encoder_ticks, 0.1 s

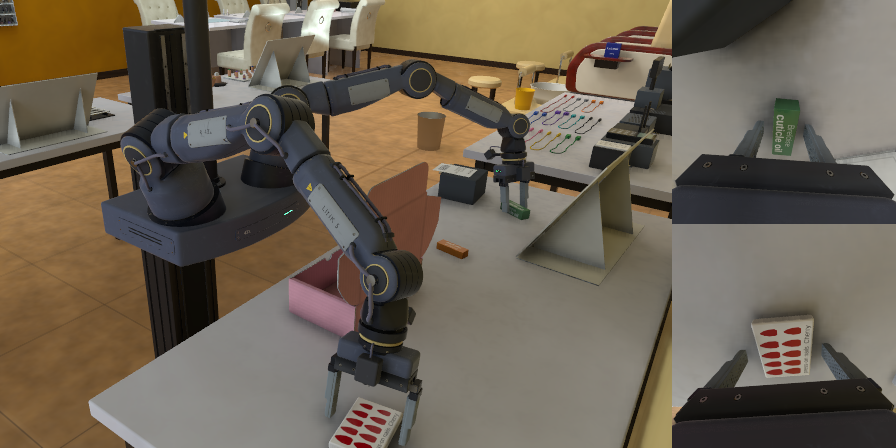R joints -4 74 -38 47 2 56 74, 660 -339 802, 4 -26 -97, 99 17 0, 106. L joints 41 64 -9 36 9 62 -76, 556 603 802, 22 -12 -97, 46 89 -1, 56. Torso joints 520. Base. Camera 969 -885 1409, -51 75 -42, 82 58 3
1997,2889,1619,2584,2070,2687,2885,106,2512,2773,1946,2458,2150,2758,1183,56,520,0,0,2048

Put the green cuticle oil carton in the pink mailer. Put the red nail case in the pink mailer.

2000,2893,1620,2582,2071,2682,2885,106,2513,2778,1947,2458,2150,2753,1182,56,520,0,0,2048
